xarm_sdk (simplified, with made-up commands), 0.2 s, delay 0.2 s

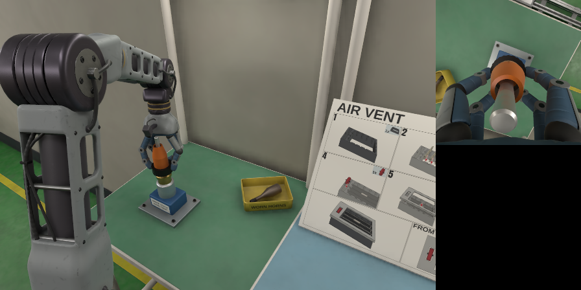R 727 188 154, -20 -9 -98, -38 93 -1, 51, tips 18 -33 146, 18 33 146, -18 6 140, -18 -6 140. Camera 241 -374 684, 66 50 -55, 57 -82 -6
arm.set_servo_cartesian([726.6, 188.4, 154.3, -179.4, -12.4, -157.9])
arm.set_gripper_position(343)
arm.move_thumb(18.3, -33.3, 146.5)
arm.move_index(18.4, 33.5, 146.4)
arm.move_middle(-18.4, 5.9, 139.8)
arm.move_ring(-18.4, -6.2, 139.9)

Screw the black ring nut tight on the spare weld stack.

arm.set_servo_cartesian([724.7, 172.5, 154.1, -179.4, -12.4, -212.0])
arm.set_gripper_position(245)
arm.move_thumb(18.4, -6.8, 138.7)
arm.move_index(18.4, -2.5, 134.5)
arm.move_middle(-18.4, 0.2, 137.3)
arm.move_ring(-18.4, -0.4, 137.3)
